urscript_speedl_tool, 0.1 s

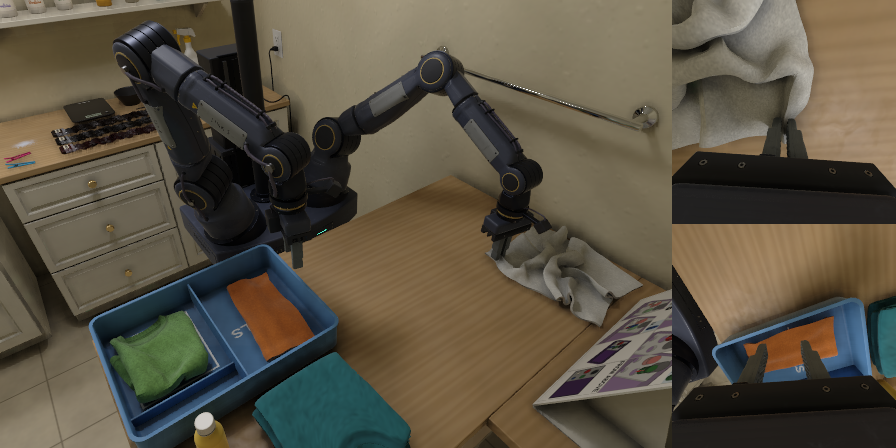R -88 580 658, 0 100 1, 37 1 -93, 44. L 406 717 814, 0 100 0, -91 0 -41, 7. Base. Camera 733, 0 61 79, 100 0 0

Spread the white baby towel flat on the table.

speedl(in_tool([0.000, 0.000, 0.000, 0.00, 0.00, 0.00]), a=5) # right
rq_move(153) # right
speedl(in_tool([0.002, 0.007, -0.040, 0.00, 0.00, 0.00]), a=5) # left
rq_move(238) # left
set_base([0.000, 0.000, 0.00])
